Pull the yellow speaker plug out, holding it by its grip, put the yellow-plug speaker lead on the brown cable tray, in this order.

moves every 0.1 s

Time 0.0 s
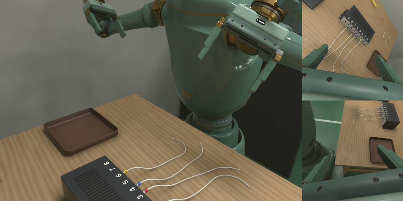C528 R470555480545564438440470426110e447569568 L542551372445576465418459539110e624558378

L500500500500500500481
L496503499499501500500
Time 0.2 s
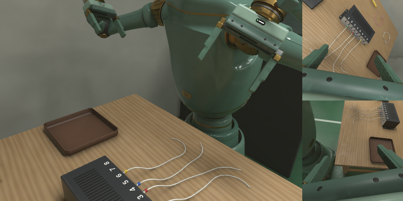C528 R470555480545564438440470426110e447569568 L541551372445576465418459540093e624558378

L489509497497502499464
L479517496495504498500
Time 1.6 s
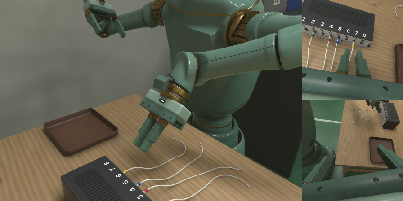C528 R470555480545564438440470426110e447569568 L497597369446571454435500576015e589529366

L482521496
L491511496
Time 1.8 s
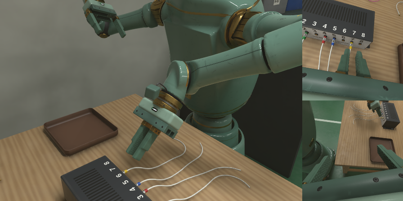C528 R470555480545564438440470426110e447569568 L494601368446571455436500577015e583528366

L497504498
hold
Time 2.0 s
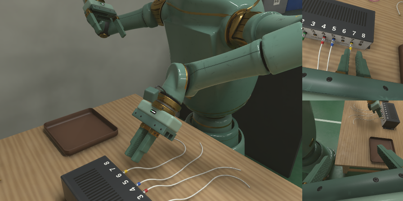C528 R470555480545564438440470426110e447569568 L494601367446571455436500577015e582529366

hold
L500500500
L497504497
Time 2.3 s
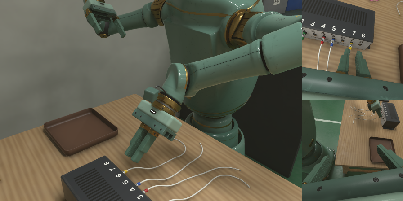C528 R470555480545564438440470426110e447569569 L493601367446571455436500577015e582529366

L494508493499500500500
L493510491
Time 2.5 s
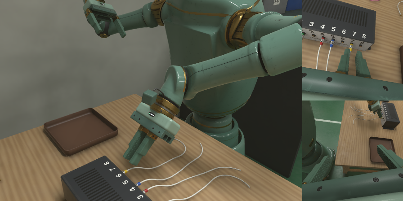C528 R470555480545564438440470426110e447569569 L493603367446571455436500577015e580529366

L493511491
L493510491500500501500
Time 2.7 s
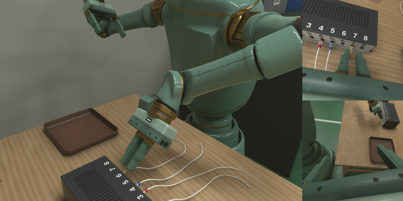C528 R470555480545564438440470426110e447569569 L491605365446571454436501577015e578530366

L494509493
L497504496
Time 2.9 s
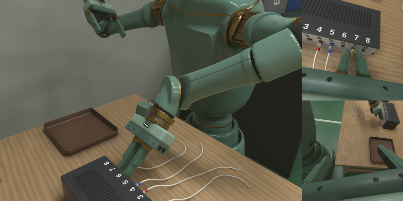C528 R470555480545564438440470426110e447569568 L490607363446570454436500577015e577531365

L499501499
hold
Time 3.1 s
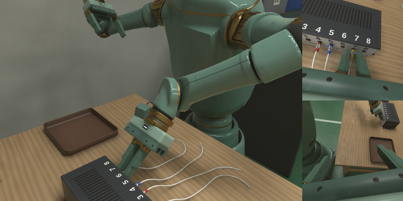C528 R470555480545564438440470426110e447569568 L489608362446570454436500577015e576531365

L501500500500500500485
Le503503499
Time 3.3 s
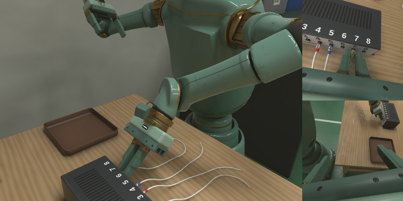C528 R470555480545564438440470426110e447569568 L489608362446570454436500577006e576531365

hold
hold
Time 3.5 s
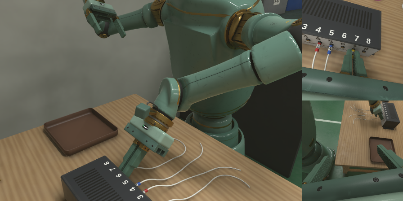C528 R470555480545564438440470426110e447569568 L489608362445570454436500577005e577532365

hold
hold
L504499503
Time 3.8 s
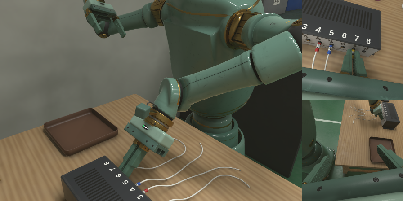C528 R470555480545564438440470426110e447569568 L489608362445570454436500577005e577532365

L507499505
L509499507
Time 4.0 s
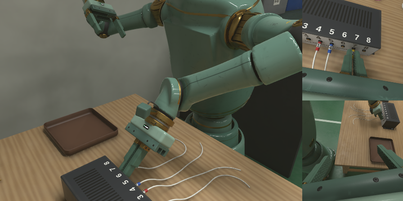C528 R470555480545564438440470426110e447569568 L490608362445570454436500577005e577532365

L511499508
L509499507
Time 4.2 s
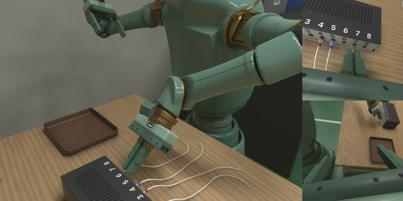C528 R470555480545564438440470426110e447569568 L492608364446570454436500577005e579532365

L507500506
L504499504
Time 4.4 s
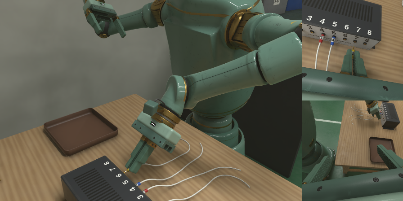C528 R470555480545564438440470426110e447569568 L493608365446570454436500577005e580532365

L502499502
hold
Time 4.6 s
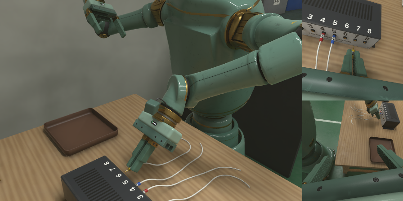C528 R470555480545564438440470426110e447569568 L494608366446570454436500577005e580532365

hold
L501497500
L501494500
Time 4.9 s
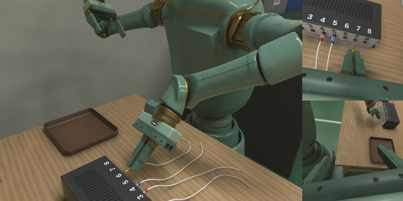C528 R470555480545564438440470426110e447569568 L494608366446571454436500577005e580532365

L501488501
L501482501
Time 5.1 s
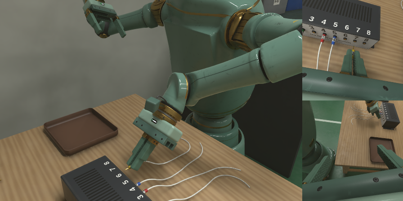C528 R470555480545564438440470426110e447569568 L494606366445570454436500577005e581531365

L502475501500499500500e510492502
L502469501e511490503
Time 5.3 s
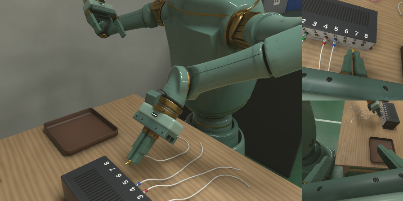C528 R470555480545564438440470426110e447569568 L494601366446570454436500576005e583530366

L502462501499499500500e511487504
R500500500 L502456501e513485505
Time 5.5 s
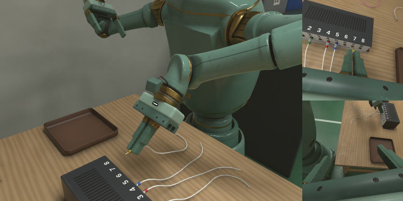C528 R470555480545564438440470426110e447569568 L495593366446570454435500576005e586527366

L502450502e514483506
L502446501499499500500e513481507
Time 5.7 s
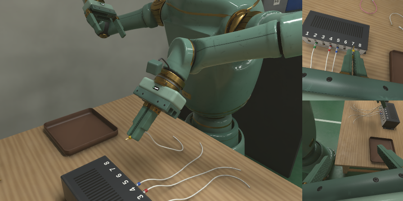C528 R470555480545564438440470426110e447569568 L495586366446570454435500576005e589524368

L500444501499499501500e510479508
L497444500499499501500e506478509
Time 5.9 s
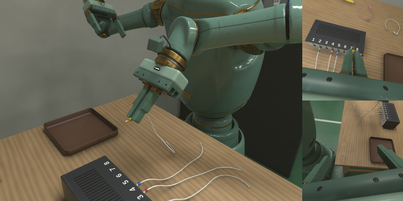C528 R470555480545564438440470426110e447569568 L495572367446569453435500576005e592520369

L493445498e500476510
L489448496499499500500e494476510
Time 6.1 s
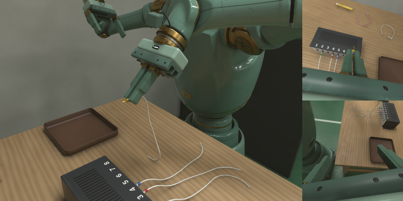C528 R470555480545564438440470426110e447569568 L494561366446569452434500575005e592515371

L483452494499499501500e488476510
L478457492e483478510
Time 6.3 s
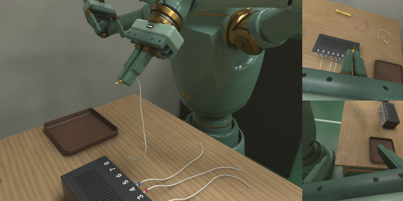C528 R470555480545564438440470426110e447569568 L490551365446569452434500575005e590510373

L475463490499499501500e480481509
L474469490
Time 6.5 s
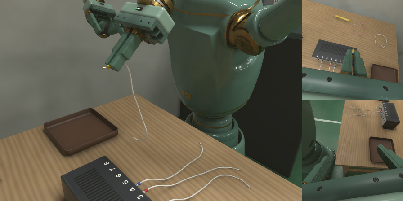C528 R470555480545564438440470426110e447569568 L485543363446568451433501575005e586506375

L475476490
L476481490
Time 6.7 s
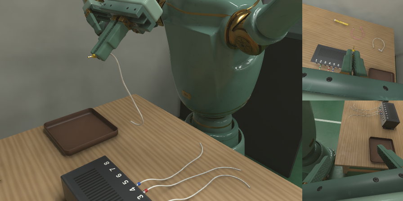C528 R470555480545564438440470426110e447569568 L481538361446568451433501574005e581503377

L480487491
L484491493
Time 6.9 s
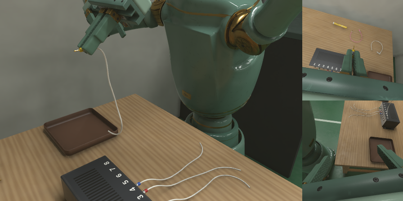C528 R470555480545564438440470426110e447569568 L475535359446568451433501574005e576501378

L489495496499499501500
L493497498
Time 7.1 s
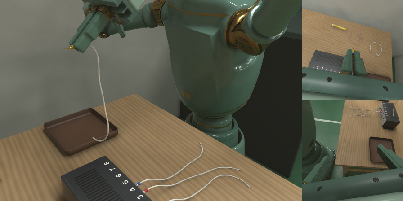C528 R470555480545564438440470426110e447569568 L472534358446568450433501574005e574500379

L497499498500500501500
L500499499
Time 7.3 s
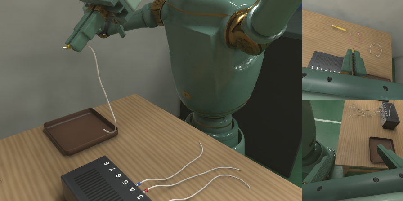C528 R470555480545564438440470426110e447569568 L471533357446567450433500574005e573500379

hold
hold
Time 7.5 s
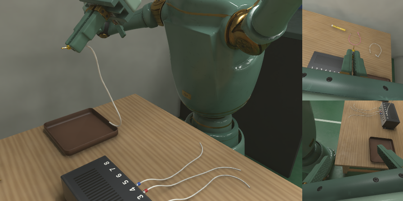C528 R470555480545564438440470426110e447569568 L471533357445567450433500574005e573501379

hold
hold
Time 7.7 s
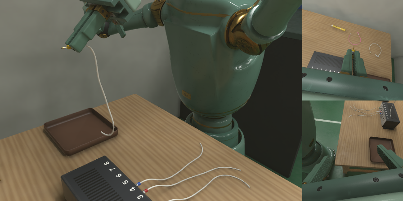C528 R470555480545564438440470426110e447569568 L471533357445567450433500574005e573501379

hold
L502499501
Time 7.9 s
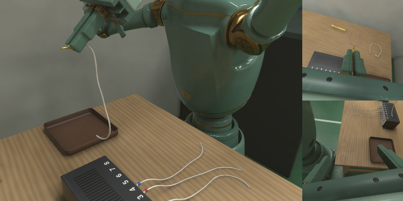C528 R470555480545564438440470426110e447569568 L471533357445567450433500574005e573501379

hold
hold
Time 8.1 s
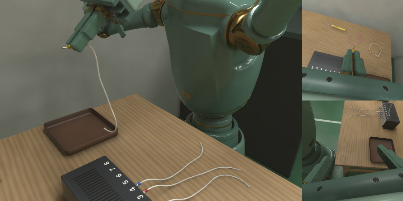C528 R470555480545564438440470426110e447569568 L472533357445567450433500574005e574500379

hold
hold
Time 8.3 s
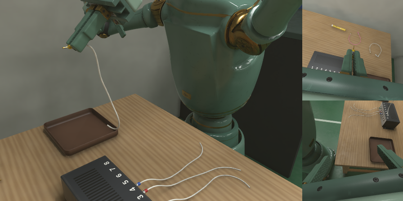C528 R470555480545564438440470426110e447569568 L472533357445567450433500574005e574500379

hold
hold
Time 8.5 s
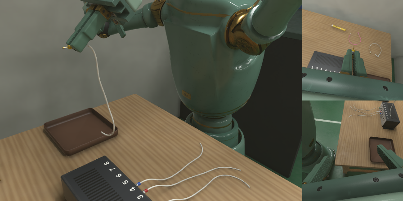C528 R470555480545564438440470426110e447569568 L472533357445567450433500574005e574500379

hold
hold
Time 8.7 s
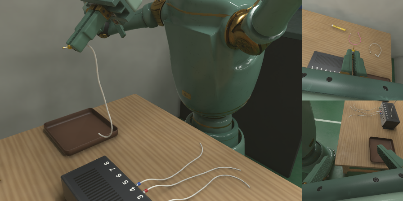C528 R470555480545564438440470426110e447569568 L472533357445567450433500574005e574500379

hold
hold
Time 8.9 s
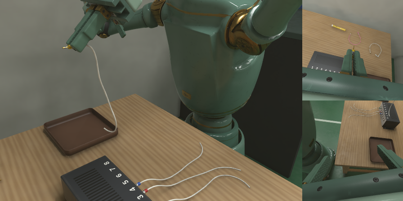C528 R470555480545564438440470426110e447569568 L472533357445567450433500574005e574500379

hold
hold
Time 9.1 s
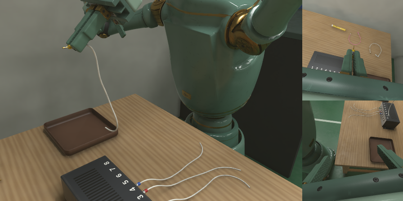C528 R470555480545564438440470426110e447569568 L472533357445567450433500574005e574500379

hold
hold
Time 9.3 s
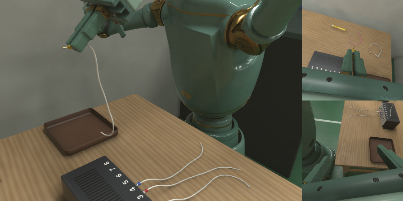C528 R470555480545564438440470426110e447569568 L472533357445567450433500574005e574500379

hold
hold
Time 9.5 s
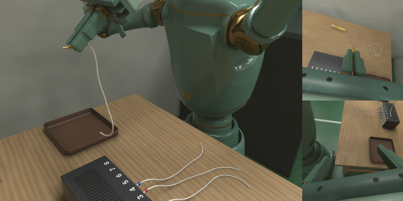C528 R470555480545564438440470426110e447569568 L472533357445567450433500574005e574500379

hold
hold
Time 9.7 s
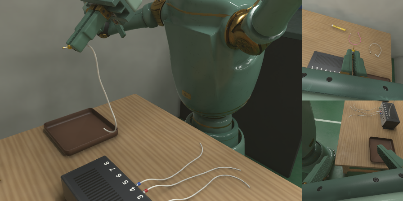C528 R470555480545564438440470426110e447569568 L472533357445567450433500574005e574500379

hold
hold
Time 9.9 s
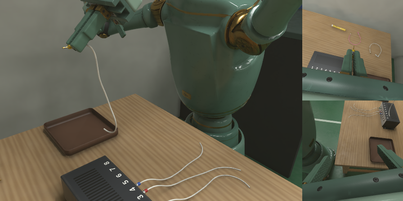C528 R470555480545564438440470426110e447569568 L472533357445567450433500574005e574500379

hold
hold
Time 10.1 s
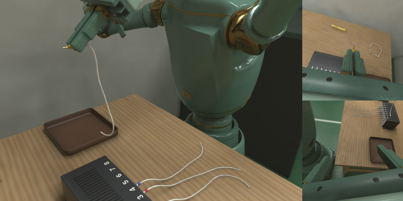C528 R470555480545564438440470426110e447569568 L472533357445567450433500574005e574500379

hold
hold
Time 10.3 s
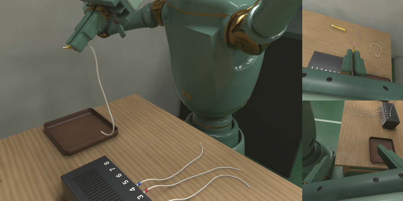C528 R470555480545564438440470426110e447569568 L472533357445567450433500574005e574500379

hold
hold
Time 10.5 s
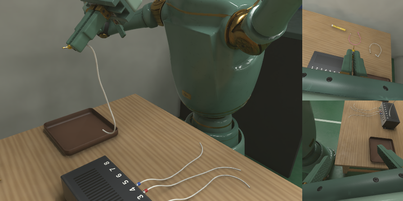C528 R470555480545564438440470426110e447569568 L472533357445567450433500574005e574500379

hold
B500500497
B500500486
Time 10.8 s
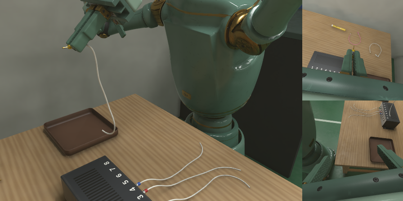C528 R470555481545564438440470426110e447569569 L471533357445567450433500574005e573500379

B500500470
B500500453
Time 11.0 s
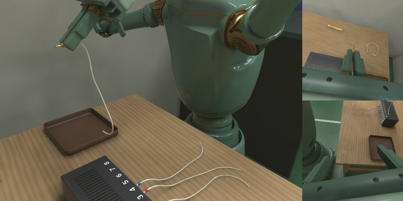C528 R469555483544564437438470427110e449569574 L468533360444567452435500576005e568501379

B500500441
L500499501 B500500433
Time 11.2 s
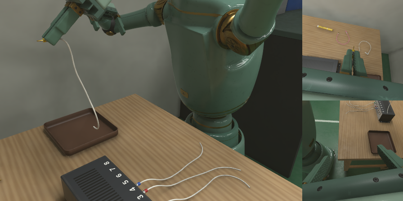C528 R467555493537564433431470434110e455569584 L454533371440567458443500582005e558501380

B500500432
B500500438
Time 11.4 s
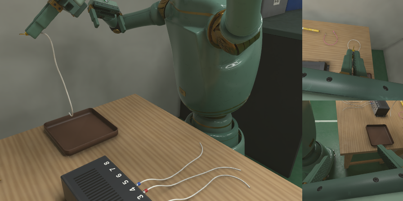C528 R466555504530564429425470441110e463569595 L440533384436567464451500587005e545500382

B500500448
B500500463
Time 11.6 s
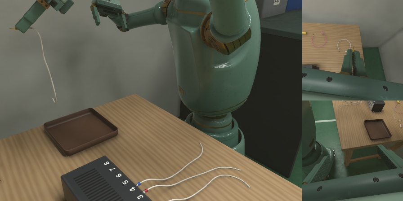C528 R466555513525564427421470447110e470569604 L431533395433567469458500591005e535500385

B500500481
hold
